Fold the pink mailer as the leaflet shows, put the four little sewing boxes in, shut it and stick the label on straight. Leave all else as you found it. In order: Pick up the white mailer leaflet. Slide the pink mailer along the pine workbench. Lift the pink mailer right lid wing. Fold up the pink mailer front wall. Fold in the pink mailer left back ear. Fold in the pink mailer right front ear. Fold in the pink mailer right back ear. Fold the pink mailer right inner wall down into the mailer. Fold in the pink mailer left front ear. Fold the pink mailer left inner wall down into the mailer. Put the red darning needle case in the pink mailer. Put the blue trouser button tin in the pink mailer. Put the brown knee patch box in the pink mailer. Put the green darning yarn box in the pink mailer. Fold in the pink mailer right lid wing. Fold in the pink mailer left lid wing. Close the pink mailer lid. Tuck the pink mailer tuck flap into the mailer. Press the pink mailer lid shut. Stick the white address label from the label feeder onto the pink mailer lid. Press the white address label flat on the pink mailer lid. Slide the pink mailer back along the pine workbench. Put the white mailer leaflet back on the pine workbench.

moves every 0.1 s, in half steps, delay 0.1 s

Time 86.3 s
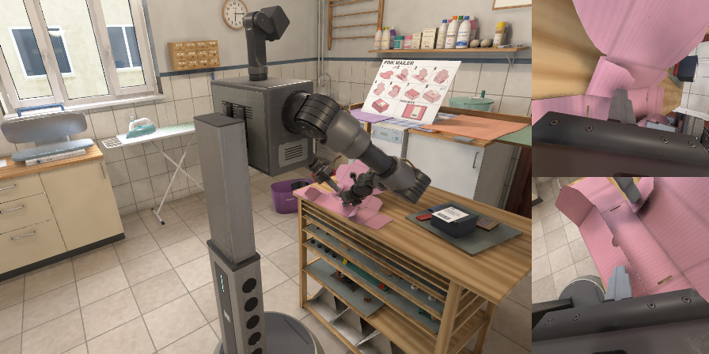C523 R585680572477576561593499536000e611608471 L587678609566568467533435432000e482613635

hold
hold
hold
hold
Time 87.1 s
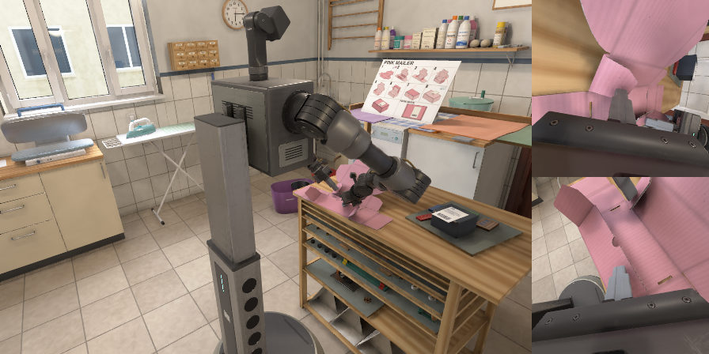C523 R585680572477576561593499536000e611608471 L581675613564569465534434433000e476611639

L453450514514500524526
L471450499522500529500
L479450489526500531528
L495462480529502529500
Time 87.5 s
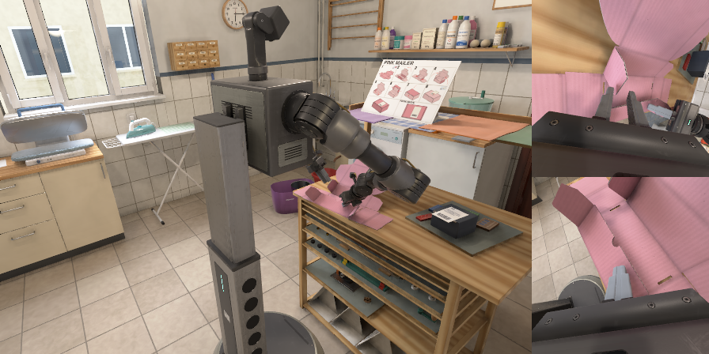C523 R585680572477576561593499536000e611608471 L572664613548585477546454424041e478602646

L510478471530504526517
L529494462530510524500
L539502456532512523516e629470462
L544506453534514522500e639454456
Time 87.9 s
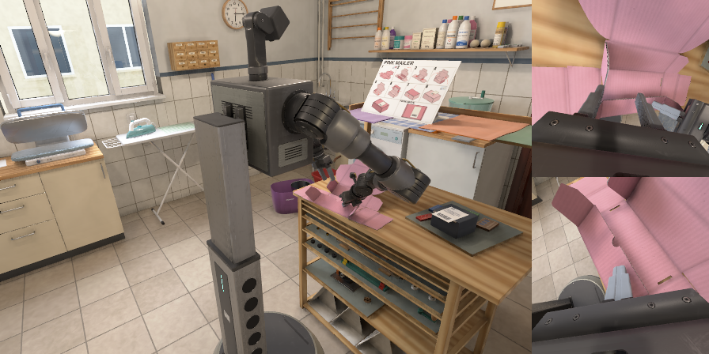C523 R586680572478576561593499535000e611608471 L577663606535593492547475415070e499597641

L542510454531514521510e637444448
L536536462527512519500e611462440
L527562472523508514500e576496436
L514592485e532530448
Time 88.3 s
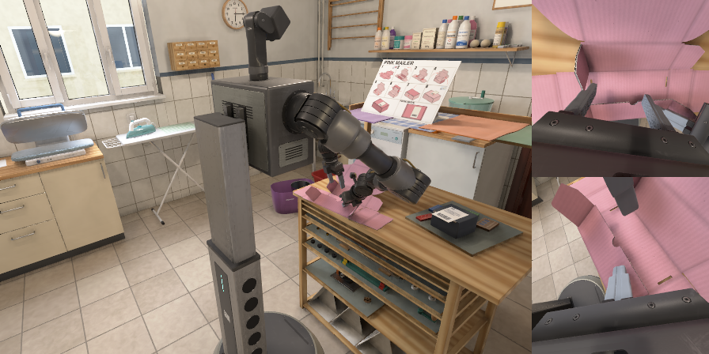C523 R586680572477576561593499536000e610608471 L584671597523597510541499409080e522591630

R496510498 L504600495504502502500e502544464
R491492493 L497580502
R483472487 L499546503
R471464478499502503500 L502528499
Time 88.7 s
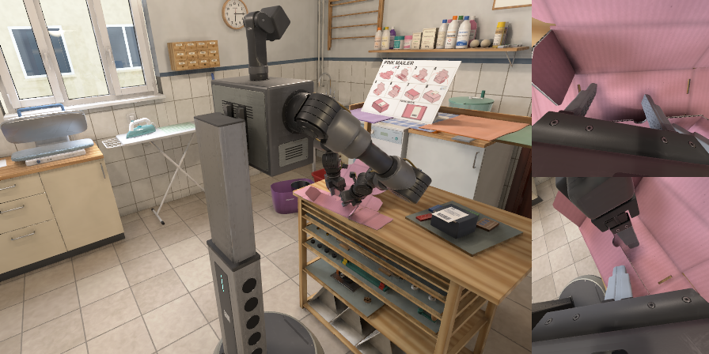C523 R583676571477577560593500536000e611607470 L585685598522597510540500409080e522597624

R460468473504504502500e505498469 L498526497
R454482467507508503500 L496522498
R455494464509510504500
R460508461510510506500
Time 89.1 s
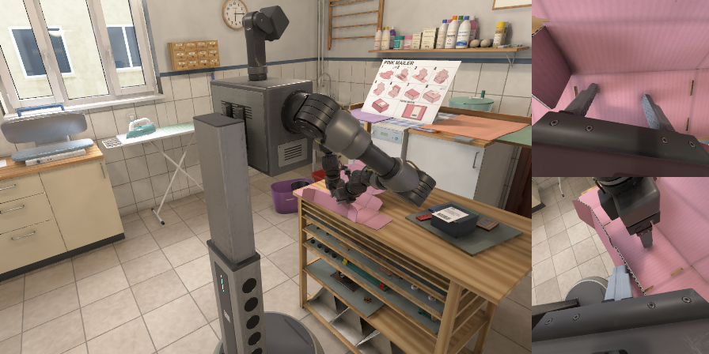C523 R575673565479574564595500531000e610608461 L585686598523597510540500409080e521598624

R471518455512504504500
R488528437507490503500
R509534422503474501500
R524538416500464500500
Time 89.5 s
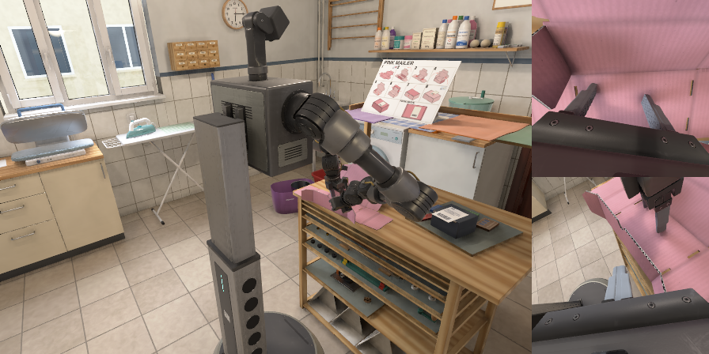C523 R572677552474570567593500536000e608610449 L585686598523597510540500409080e521598624

R524538420498464501500
R516524449498478501500
R507510480
hold
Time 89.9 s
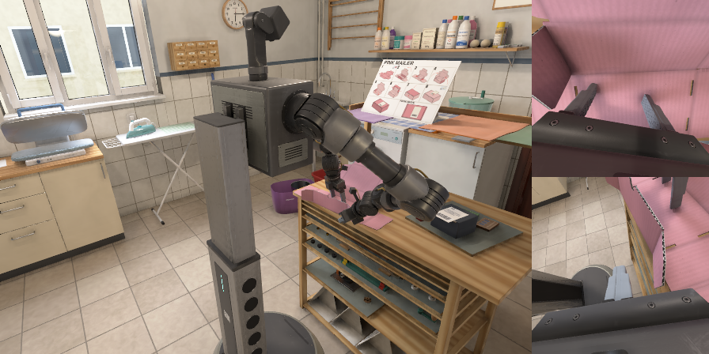C523 R575682541464570561586500551000e610606443 L585686598523597510540500409080e521598624

hold
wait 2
R504500502
R505500504500498500500
hold
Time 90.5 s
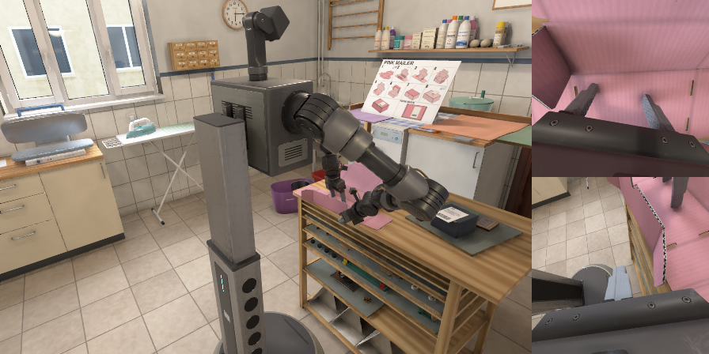C523 R575682541464570561586500551000e610606443 L585686598523597510540500409080e521598624

hold
hold
R533500501498496501500
R567498502498492501500
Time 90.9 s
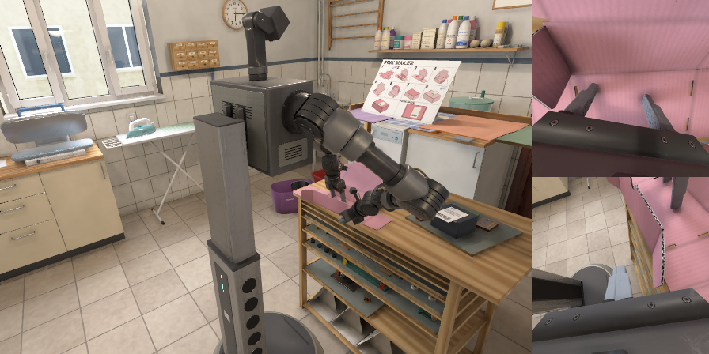C523 R575682541463570561585500552000e611605444 L585686598523597510540500409080e521598624

R588496510500492500500e529468525
R583498518e526474531
R571500537
R556502555
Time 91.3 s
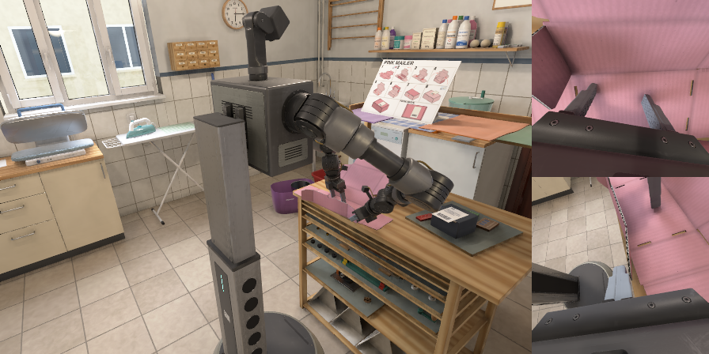C523 R593681544461570559583500556000e615600450 L585686598523597510540500409080e521598624

R534500573
R512502579
R486502578
R466502572499500498500
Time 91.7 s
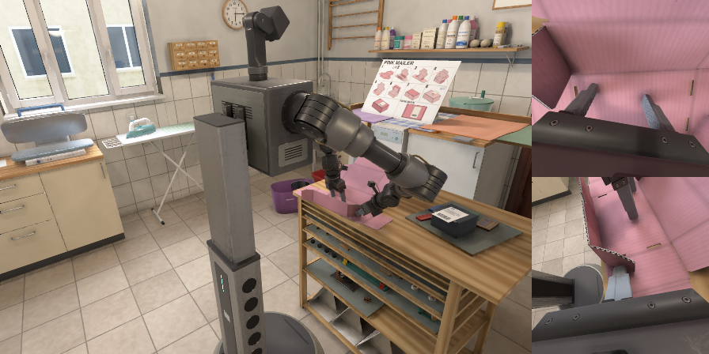C523 R596682557460570559583500556000e615602465 L585686598523597510540500409080e521598624

R445500552
R434500535
R454502513
hold
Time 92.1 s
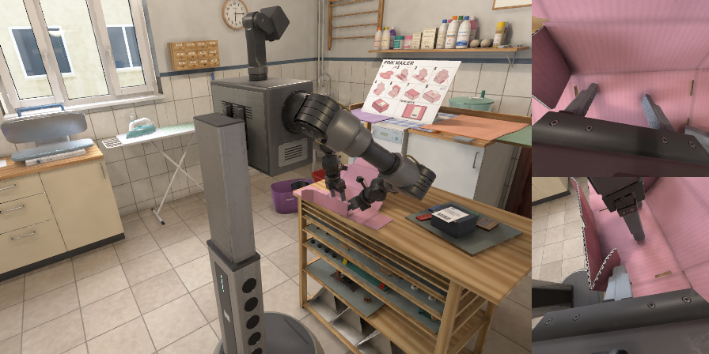C523 R585681567461571558583500556000e613605470 L585686598523597510540500409080e521598624

R501502502
hold
hold
hold
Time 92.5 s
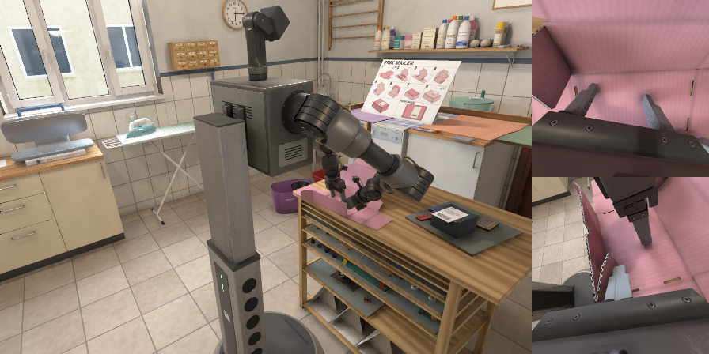C523 R584681567461571559583500556000e613605470 L585686598523597510540500409080e521598624

hold
R502504499
hold
hold
hold
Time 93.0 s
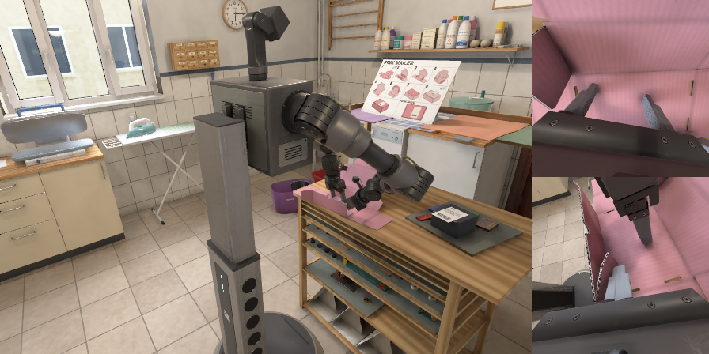C523 R584682567461571559583500556000e612606470 L585686598523597510540500409080e521598624

R542498484
R581496463
R594496451497508499500e526466461
R580502447492516498500
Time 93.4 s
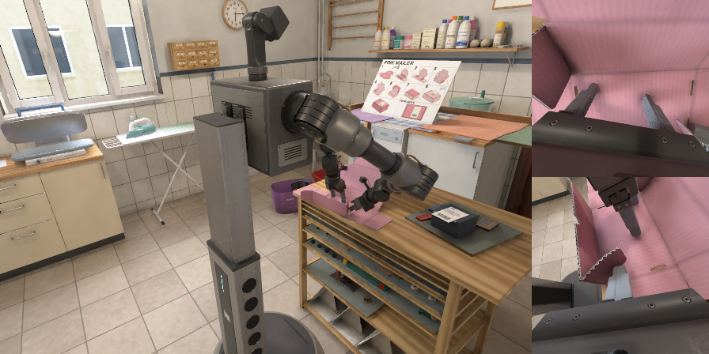C523 R596681560462571559584500554000e616601465 L585686598523597510540500409080e521598624

R571502467488526496500
R573502486485534495500
R574500500484536493500
R578502502483536494500
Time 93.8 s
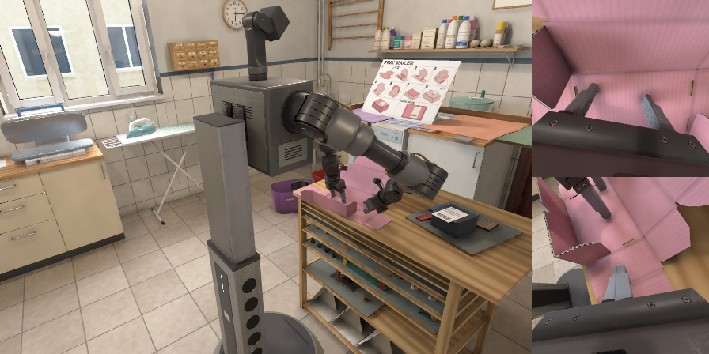C523 R610681556477578558594501535000e617599460 L585686598523597510540500409080e521598624

R583504511484534493500
R589506524485530495500
R590510546491518496500
R581514568
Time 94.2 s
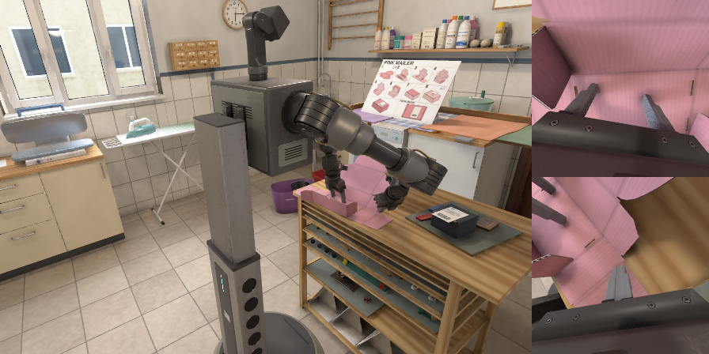C523 R629682561491584554599500516000e618597469 L585686598523597510540500409080e521598624

R544516581
R500514577
R462508534502502499500
R443496490504502500500e502514450
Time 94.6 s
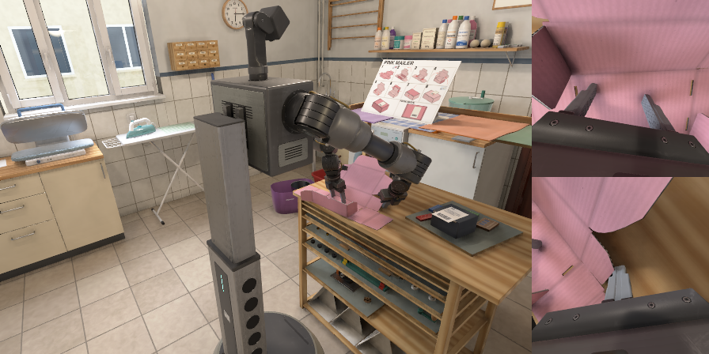C523 R632683572493584554599499514000e616597483 L585686598523597510541500409080e521598624

R422484479511504503500e503518419 L500522496
R417472494516506504500
R424464517521510504500 L498522497
R437466531521510504500 L498522497
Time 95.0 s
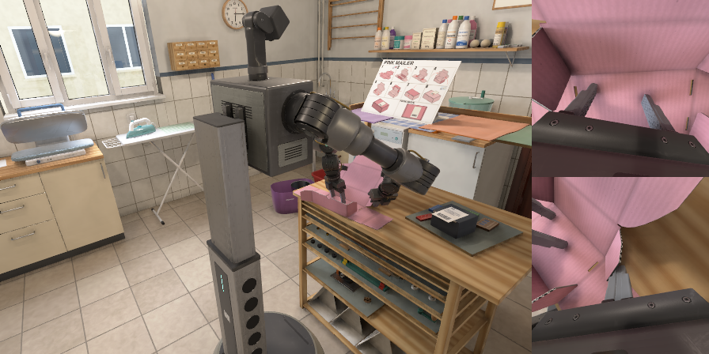C523 R617677570495578562600499509000e616601469 L585686598523597510540500409079e521598624

R443484546519510505500
R453500558516508504500
R466522567513506502500
R482534564507504500500
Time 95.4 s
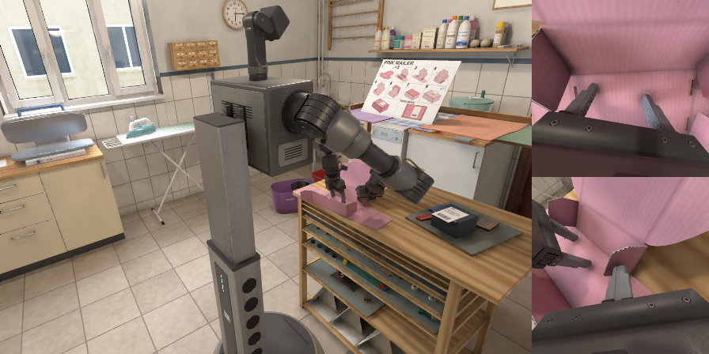C523 R607678582499570571600500502000e610608471 L585686598523597510540500409079e521598624

R494528541
R500512516
hold
hold
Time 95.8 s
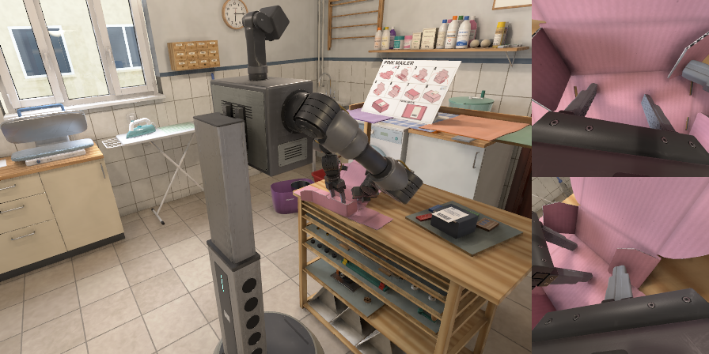C523 R607680585499570572600500502000e607610476 L585686598523597510540500409079e521598624

hold
hold
R510484466497498499500e520484467
R518468433494496501500e537468438
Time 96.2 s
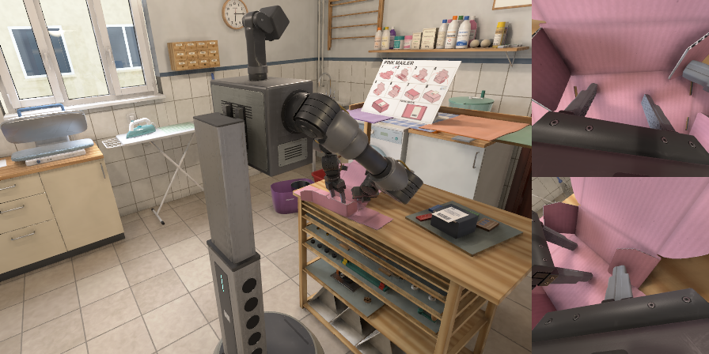C523 R607679583499570571600500502000e609609474 L585686598523597510540500409079e521598624

R535472418490494506500e540458439
R542490426487496513500
R534498444487502522500
R517498457490508529500 L498514497499500503484
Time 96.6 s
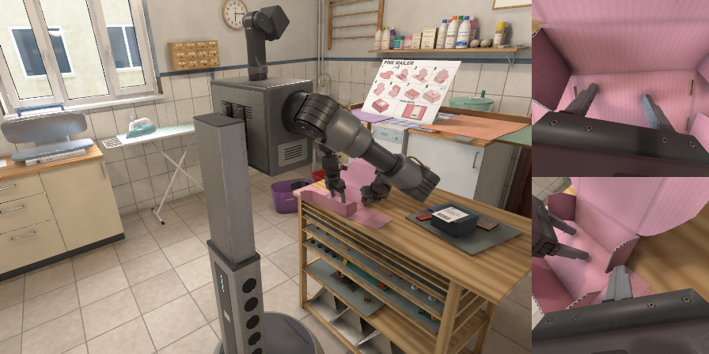C523 R613675568492575566600508504000e615602464 L585686598523597510540500409079e521598624

R507494465492512533500 L498478497
R505494465493514535500 L498434497498500501468
R502492464493512535500 L503396501e516446527
R499492463493512535500 L500392507499498503484e529420529
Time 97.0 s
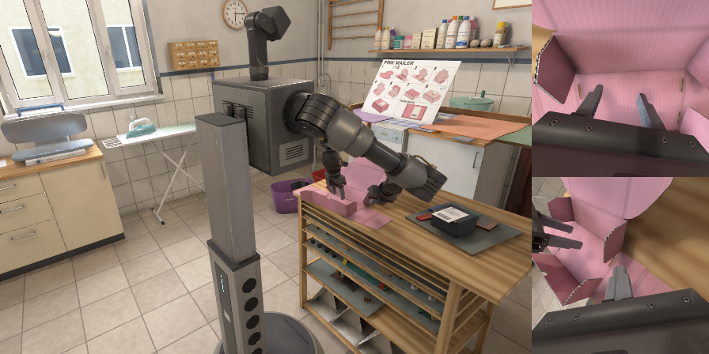C523 R614674561480575563595531494000e616601460 L585675597523597509540499408048e522593627

R502490464492512533500 L498416532495498515500e536406525
R502492464492514533500 L497446558489496528500e534410517
R503492466493514535500 L497470574484494535500e535418505
R503494466493514535500 L500478577482494536500e542424489
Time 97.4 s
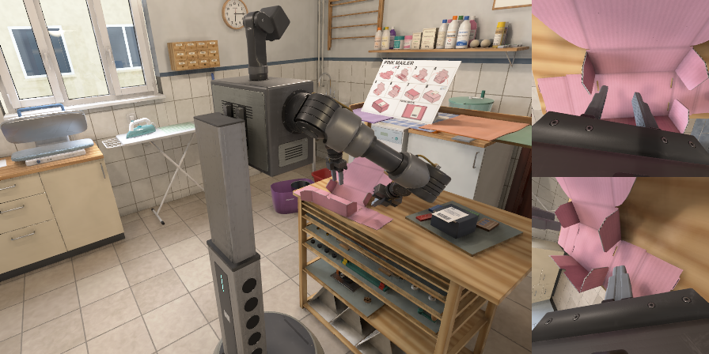C523 R614671554468572562584552483000e617599456 L584662606507600504543500410044e529576631

R505492462494514534500 L498482578482494536500e552438466
R508492455493514532500 L497482569485494533500e559454446
R525498436495520526500 L501486544489496521500
R540502423495524519500
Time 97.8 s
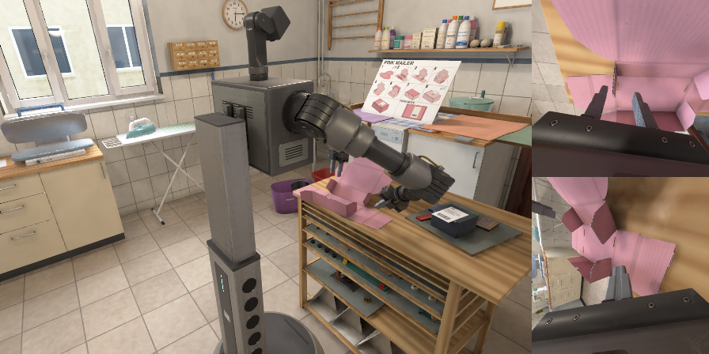C523 R617670545460566563568568472000e617598451 L584659620486599492546500411044e539566623

R548506408495526515500
R547502416497524511500 L497500499
R530502445498516508500
R512502481499506503500
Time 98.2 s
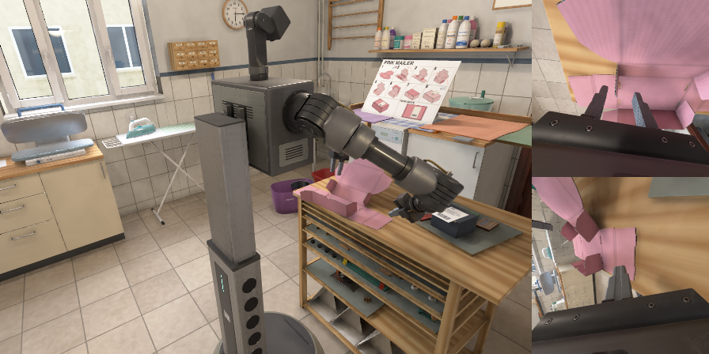C523 R626671528465565568557572460000e615596438 L584659620486599492546500411044e539566622

hold
R499502503
hold
hold
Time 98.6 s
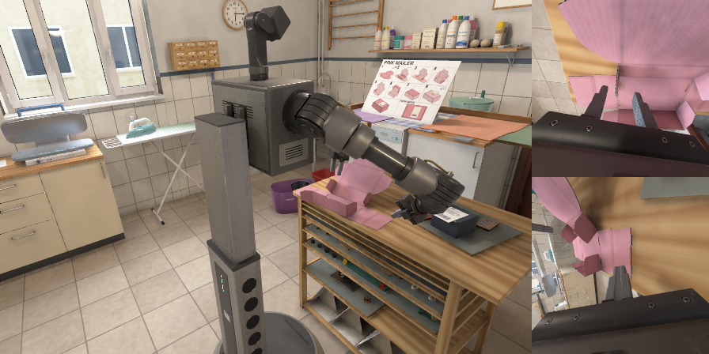C523 R626671529465565568556572460000e615597438 L584659620486599492546500411044e539566622

hold
R499498498 L498498497
R496498498 L496496498
L496496498
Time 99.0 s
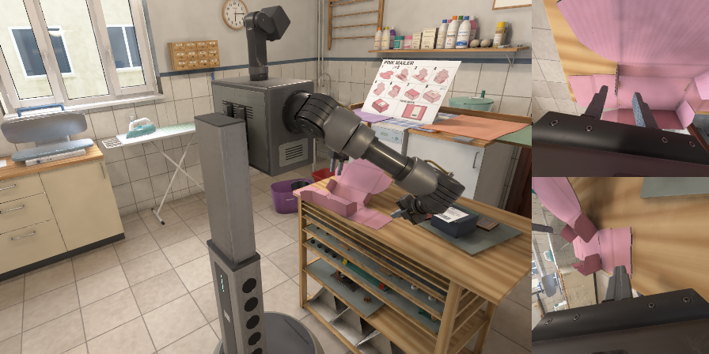C523 R626671528465565568557572460000e615596437 L584659619486599492546500411044e539566623

hold
hold
hold
L493534497503488498500e491516505
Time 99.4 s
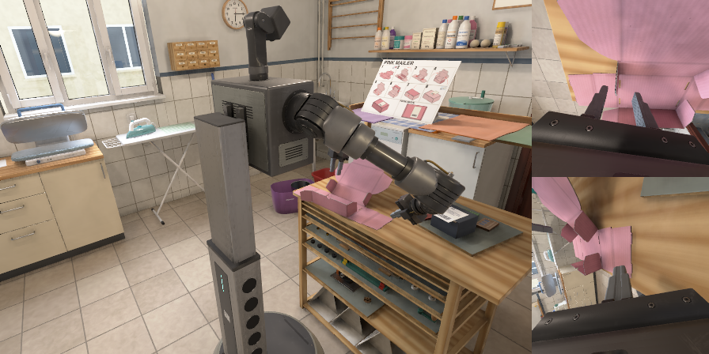C523 R625671528465565568557572460000e614596437 L584658619486599492546500411044e538565623

L485566495504476495500e482534513
L477586493503470493500e471552517
L481576495503472493500e472552512
L488550496502482496500e481534504
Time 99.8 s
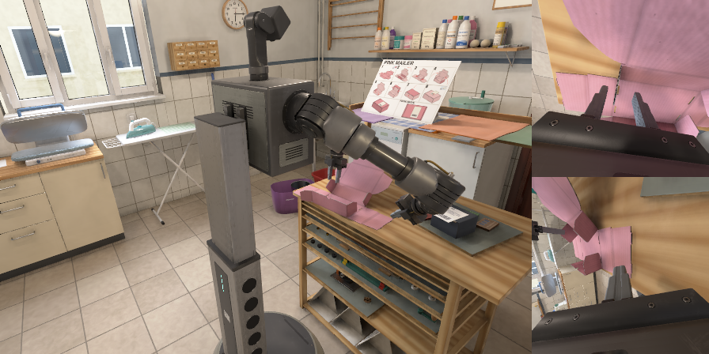C523 R625670528465565568557572460000e614596437 L580674618491599493563500422044e534574626

R500500500 L496520498
hold
L499500498502500499460
L499500498502500499460
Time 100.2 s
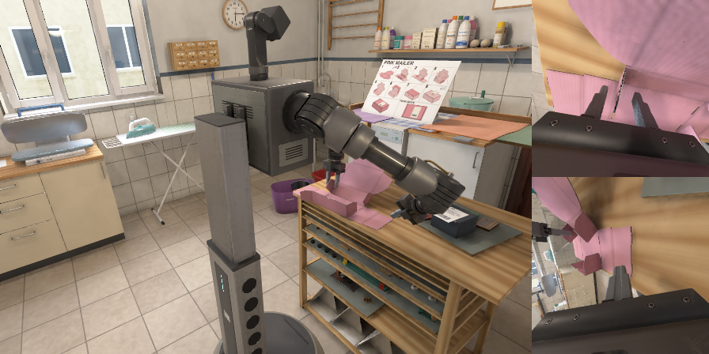C523 R625671528465565568557572460000e615596437 L580675618492599494564500423038e533576626

L500500500500500500460
L500500500498500501469
hold
hold
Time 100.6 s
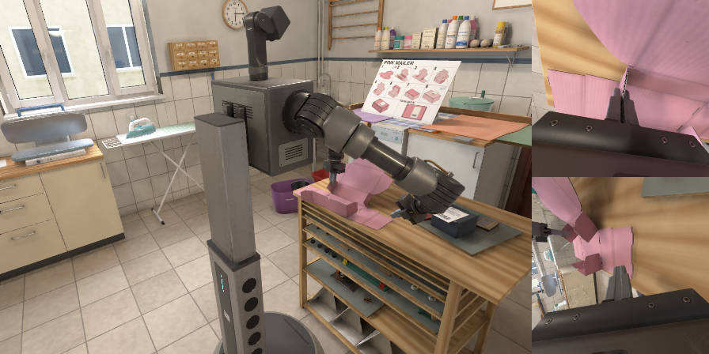C523 R625671528465565568557572460000e615596437 L580675618491599493564500423002e534576626

L500500500502500496500
L497504499511502487500
L495506496519504477500
L494508494522504471500
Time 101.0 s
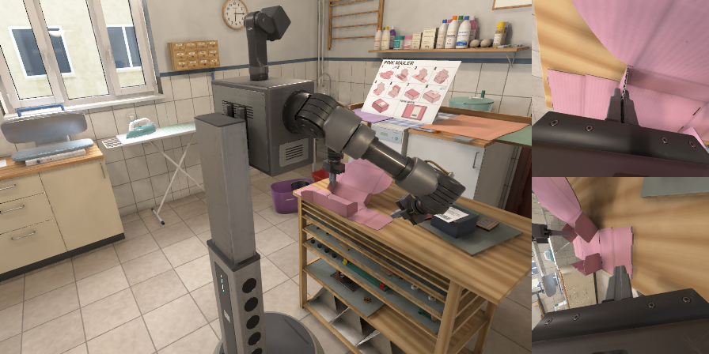C523 R625670528465565568557572460000e615596437 L580675617499600501563501422002e529576631

L494510494522504471500
L496514493522506471500
L496516493522506471500e472514519
L496518493522506471500
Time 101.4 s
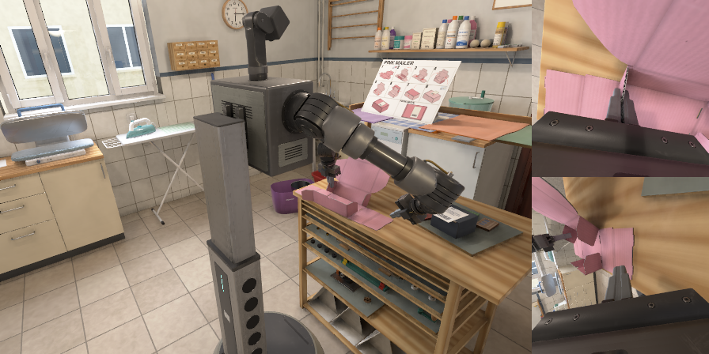C523 R625670528465565568557572460000e614596437 L579676616522596517560500420002e522578637

L497518495520506472500
L495520496520506472500e466540509
R498502501500502500500 L498522497519506470500e460546507
R489516493500508500500 L498522497519506470500
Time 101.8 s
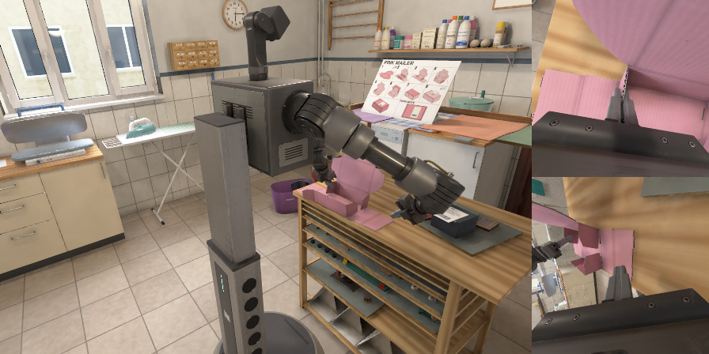C523 R625671528466565568556572460000e614597437 L578677615544585530557500418002e515584639

R476532487500516500500 L496522498516504472500
R478548490502516499500 L495520503498502478500
R488550500502510496500 L494514506480500482500e466496525
R496536505 L497512507479500492500e465500523
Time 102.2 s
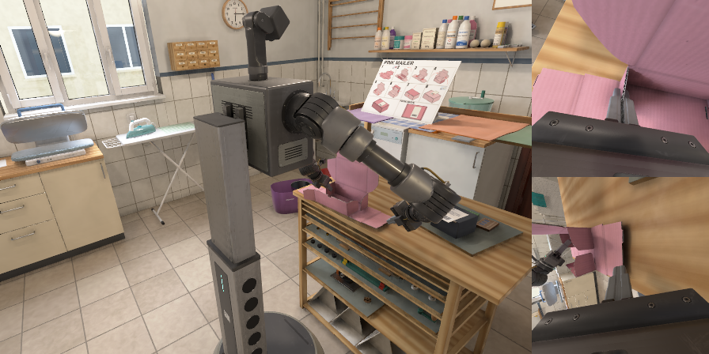C523 R621679526472565571553572455000e609602433 L578679614560574532556491417002e511585642

R499516505500502500500 L497512507
R502502503
hold
hold
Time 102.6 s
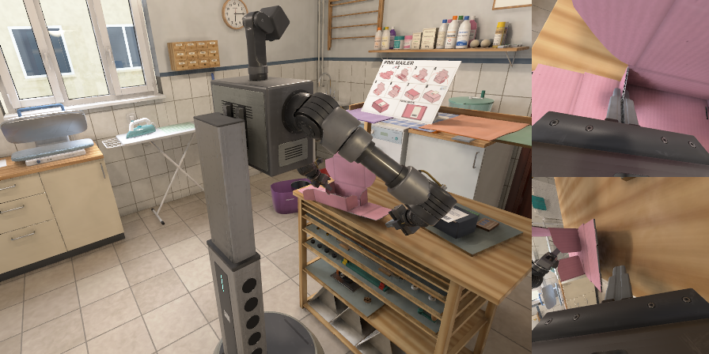C523 R621681526473564572553572455000e608603433 L577679615561574529555486418002e509585643

hold
hold
R503500505
R503500505
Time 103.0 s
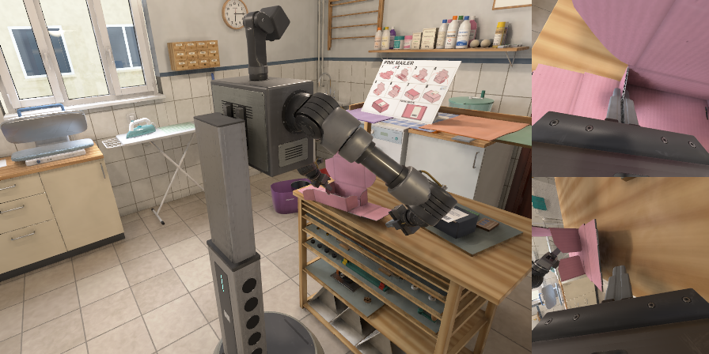C523 R621680527473565572553572455000e608603433 L577679615561574529555486418002e509585643

hold
hold
R494504534500498500500e508502525
R491504563498498501540 L499512503
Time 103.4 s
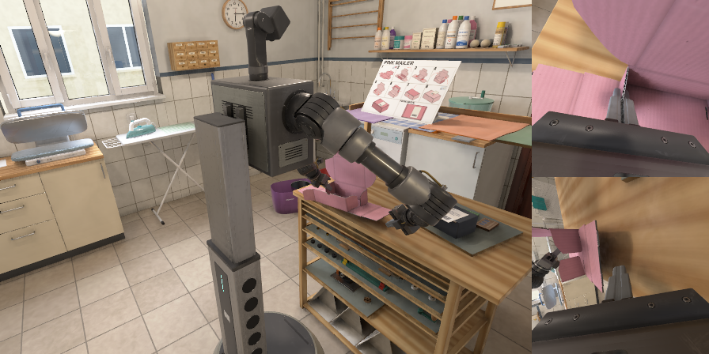C523 R620681531473564571553572456000e609603435 L577679615561574529555486418002e509585643

R489490579496498505540 L501512502502502511500
R490474569492498510540 L503512501508502516500
R484462563493498511540 L503510501510502520500
R473458565493500509531 L504510495507502519500
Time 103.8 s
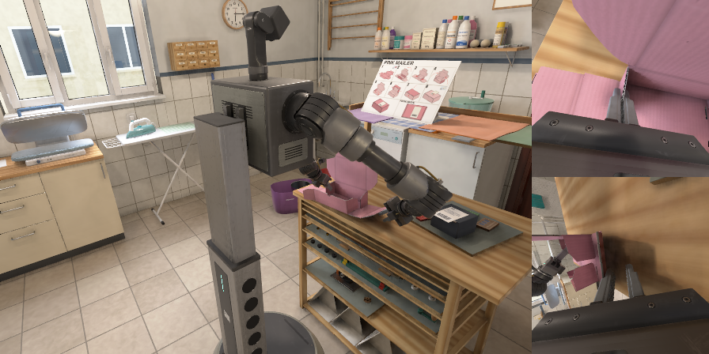C523 R619676542468566569550573453035e612603446 L578679615555576534556496417002e510587641

R465458565497500507500 L504510495501502513500
R462458565496500505505
R462464565
R465472565497500502505
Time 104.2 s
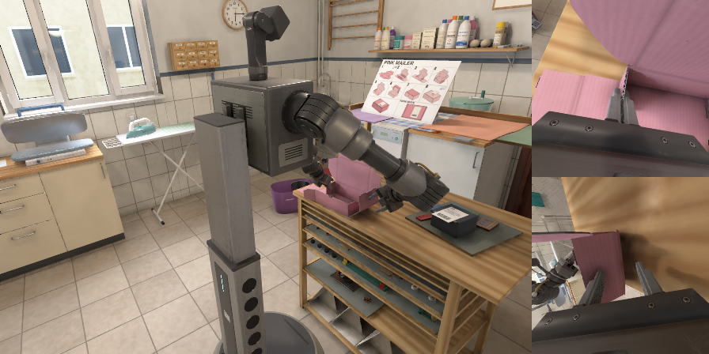C523 R611668555466566567547573451054e613604454 L578678615552578536557500418002e511588640

R463488566500500500500
R465508565500502496495
R470526555492504486500
R481534542481506476494
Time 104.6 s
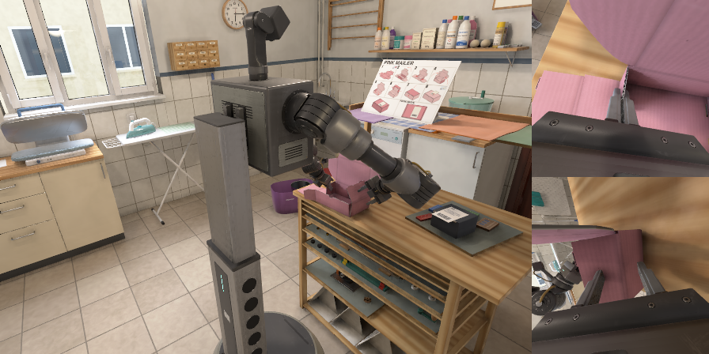C523 R604668568469569566549571450055e612607464 L578678615552578536557500418002e511588640

R494532525477508469500e500498542
R501530513476508468497
R505526504477510469500
R505526501477510469496
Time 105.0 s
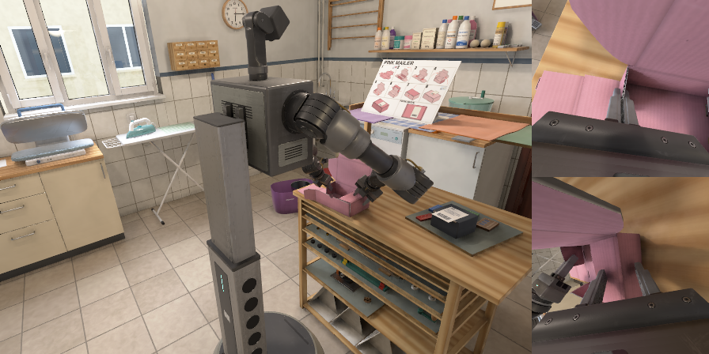C523 R603673571488583555559550437050e611607471 L578678615552578536557500418002e511588640

R506528499479510468500
R506528499479512466496
R506528499481512465500
R508524498482512466489
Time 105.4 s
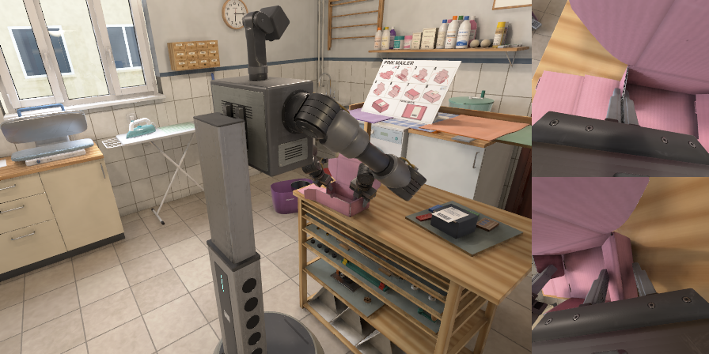C523 R604679571515590542562524426035e609608479 L578678615552578536557500418002e511588640

R511516496487512466500
R513508495492512463482
R515504494495514461500e490504522
R516506492496514465500 L501512497498502504500
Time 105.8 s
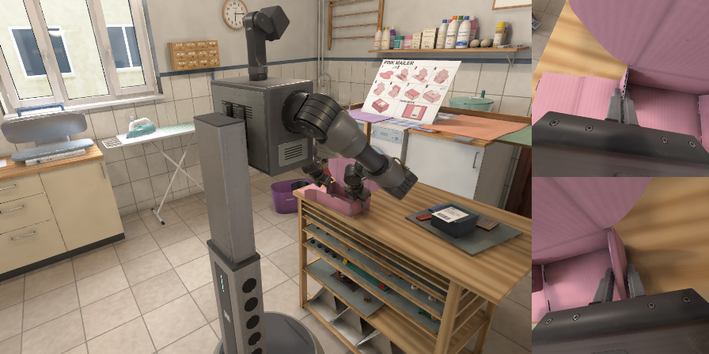C523 R605680570540584535559505420022e606610484 L578679615552578535556500417002e512588640

R515508494496510477500
R511510496497506490490
R511512496495504496490 L500510500
R510512497493504497491
